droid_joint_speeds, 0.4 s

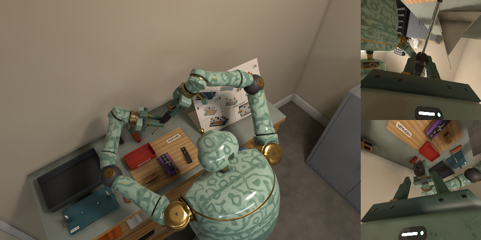R joints 142 24 -78 92 -95 98 -7, 485 4 318, 30 46 -84, -82 57 3, 55. L joints 117 31 -91 70 -45 105 67, 523 56 219, -52 -79 -32, 83 -55 0, 26. Torso joints 189. Base. Camera -222 366 1269, 53 -29 -79, -55 -83 -6

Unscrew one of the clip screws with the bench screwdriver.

[0.00, 0.00, 0.00, 0.00, 0.00, 0.00, 0.00, 0.50, -0.01, -0.01, 0.00, 0.00, 0.00, -0.01, 0.01, 1.00, 0.000, 0.000, 0.000, 0.000]
